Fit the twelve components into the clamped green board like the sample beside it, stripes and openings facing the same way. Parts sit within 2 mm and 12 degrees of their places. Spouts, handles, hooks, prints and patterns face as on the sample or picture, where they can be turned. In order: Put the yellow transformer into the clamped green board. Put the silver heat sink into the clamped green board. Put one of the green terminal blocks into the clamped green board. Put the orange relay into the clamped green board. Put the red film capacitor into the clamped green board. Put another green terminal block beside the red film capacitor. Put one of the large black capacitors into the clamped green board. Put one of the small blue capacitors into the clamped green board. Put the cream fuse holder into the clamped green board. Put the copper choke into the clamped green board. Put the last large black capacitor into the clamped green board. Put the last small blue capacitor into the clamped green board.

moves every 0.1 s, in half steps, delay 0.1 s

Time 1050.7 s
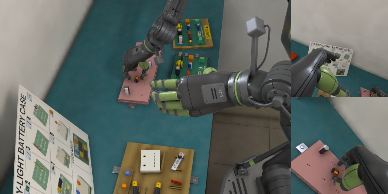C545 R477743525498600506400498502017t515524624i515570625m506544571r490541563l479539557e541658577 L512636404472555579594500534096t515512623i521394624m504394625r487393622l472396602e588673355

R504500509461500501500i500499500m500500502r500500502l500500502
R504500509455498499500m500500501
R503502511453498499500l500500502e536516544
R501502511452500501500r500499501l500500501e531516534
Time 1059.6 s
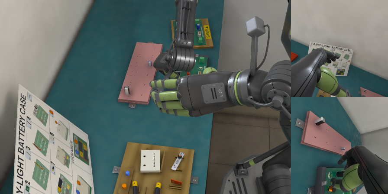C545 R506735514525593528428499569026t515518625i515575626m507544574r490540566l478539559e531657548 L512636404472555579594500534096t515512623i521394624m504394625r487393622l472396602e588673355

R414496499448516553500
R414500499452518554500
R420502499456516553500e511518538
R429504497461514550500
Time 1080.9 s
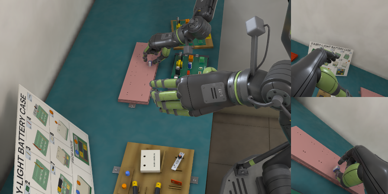C545 R493742545467594505407467517007t516537622i515573626m506545568r490541559l478540554e562670600 L512636404472555579594500534096t515512623i521394624m504394625r487393622l472396602e588674355

R493486504504500524500i500494499m500499504l500500503
R504494501506500532500m500499504r500500502l500500502
R511498499506500534500t500499500m500500502r500500502l500500502
R511496499504500532500t500499500m500500502r500500502e494524490
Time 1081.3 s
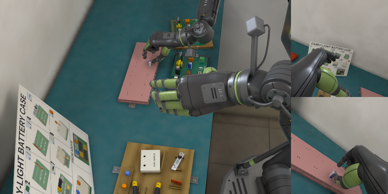C545 R491739546453588508413452516010t515529624i515566625m506544572r490540563l478540558e562672600 L512636404472555579594500534096t515512623i521394624m504394625r487393622l472396602e588674355

R509496498503500528500r500500502
R506498500503500521500
R504500499503500513500
R502498500502500507500
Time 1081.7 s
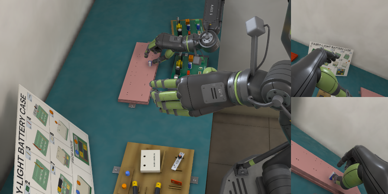C545 R492739545436576511425435514011t515529624i515566625m506543574r490540566l478539559e561677598 L512636404472555579594500534096t515512623i521394624m504394625r487393622l472396602e588674355

hold
hold
R502498500
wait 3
R500498500
R498498501
R498498501
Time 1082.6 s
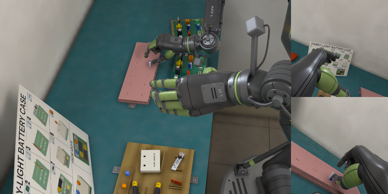C545 R492739545434575512427433513011t515529624i515566625m506543574r490540566l478539559e561678598 L512636404472555579594500534096t515512623i521394624m504394625r487393622l472396602e588674355

R498498501
R498498501
R498498501
R498498501
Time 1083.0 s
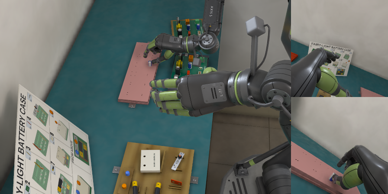C545 R491739545434575512427433513012t515528624i515566625m506543574r490540566l478539559e561678598 L512636404472555579594500534096t515512623i521394624m504394625r487393622l472396602e588674355

hold
hold
hold
hold
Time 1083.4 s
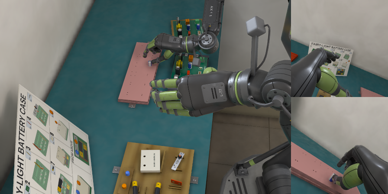C545 R491739545435575512427433513012t515527624i515566625m506543574r490540566l478539559e561678598 L512636404472555579594500534096t515512623i521394624m504394625r487393622l472396602e588674355

Rt501502500
hold
R500498502
R498498501
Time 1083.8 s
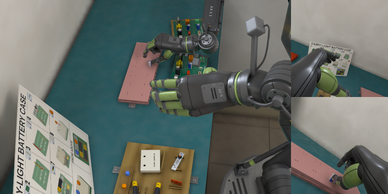C545 R491739545435575512427433513012t515527624i515566625m506543574r490540566l478539559e561678598 L512636404472555579594500534096t515512623i521394624m504394625r487393622l472396602e588674355

R497498503t501502500
R495498503500500502500
Rt501503500
hold
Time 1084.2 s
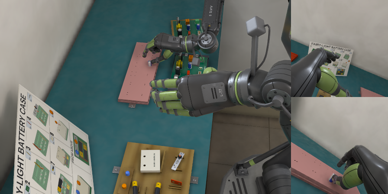C545 R490739546434575512427433513013t515527625i515566625m506543574r490540566l478539559e561678598 L512636404472555579594500534096t515512623i521394624m504394625r487393622l472396602e588674355

Rt501504499
Rt501504499
Rt501505499
hold
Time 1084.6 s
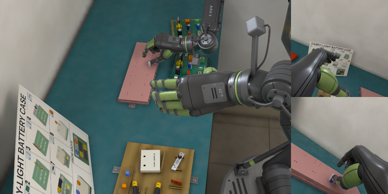C545 R490738546434574512427433513013t515527625i515566625m506543574r490540566l478539559e561678598 L512636404472555579594500534096t515512623i521394624m504394625r487393622l472396602e588674355

hold
hold
Rt500505499
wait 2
R500498502t501506499
R502498500
R504500501
R504502501
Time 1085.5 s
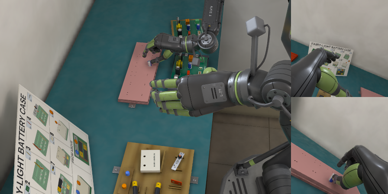C545 R490739545434574512427433513011t515528624i515566625m506543574r490540566l478539559e561678598 L512636404472555579594500534096t515512623i521394624m504394625r487393622l472396602e588674355

R504502501
R500500500
R498500501t500502499
R493498502
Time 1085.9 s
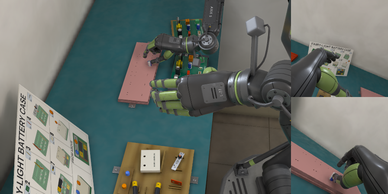C545 R491739545434574512427433513009t515531624i515566625m506543574r490540566l478539559e561679598 L512636404472555579594500534096t515512623i521394624m504394625r487393622l472396602e588674355

R493498502t501501500
R493498502
Rt501502500
hold
hold
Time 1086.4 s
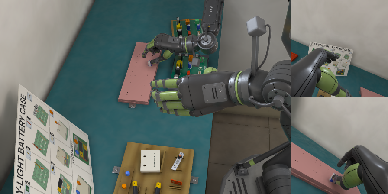C545 R490739545434574512427433513011t515528624i515566625m506543574r490540566l478539559e560679597 L512636404472555579594500534096t515512623i521394624m504394625r487393622l472396602e588674355

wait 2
R501500502
R506500501
R508500500
R511500499
R510500500
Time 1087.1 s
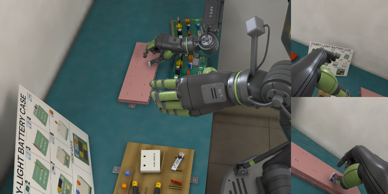C545 R491739545434574512427433513010t515530624i515566625m506543574r490540566l478539559e561679598 L512636404472555579594500534096t515512623i521394624m504394625r487393622l472396602e588674355

R506502500t500499500
R502502500t500498500
hold
hold
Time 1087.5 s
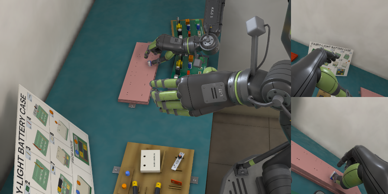C545 R492740545434574512427433513010t515530624i515566625m506543574r490540566l478539559e561679598 L512636404472555579594500534096t515512623i521394624m504394625r487393622l472396602e588674355

Rt500499500
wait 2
R500500502
hold
R499500504
hold
